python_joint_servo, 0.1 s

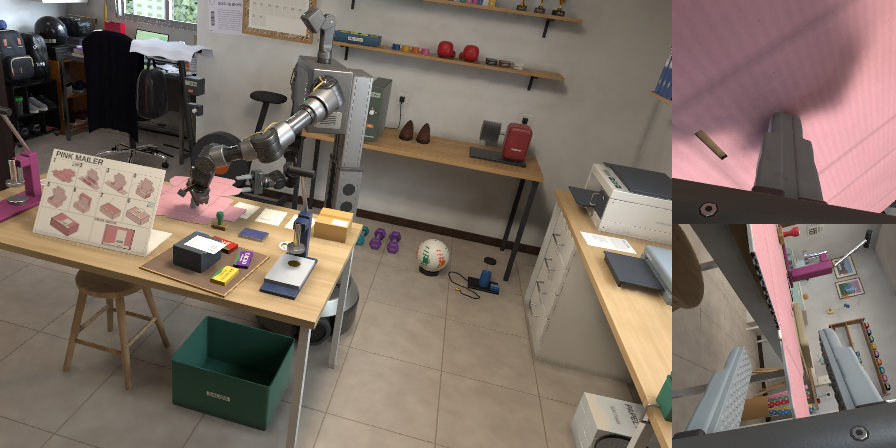R joints 5 12 -88 78 67 4 -67, 390 -5 4, 93 36 0, 0 0 100, 50. L joints 59 40 -82 68 -49 6 -43, 592 273 16, 18 -48 -86, 39 -77 51, 0. Torso joints 778. Base. Camera 586 2276 914, -27 -87 -42, -96 23 13
right.servo_j([0.092, 0.202, -1.537, 1.367, 1.166, 0.066, -1.165])
right.gripper.move(0.050)
left.servo_j([1.035, 0.705, -1.425, 1.191, -0.858, 0.110, -0.744])
left.gripper.move(0.000)
torso.move(0.778)
base.move(0.000, 0.000, 0.000)

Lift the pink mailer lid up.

right.servo_j([0.135, 0.164, -1.505, 1.295, 1.113, 0.056, -1.124])
right.gripper.move(0.025)
left.servo_j([1.031, 0.694, -1.432, 1.169, -0.857, 0.114, -0.751])
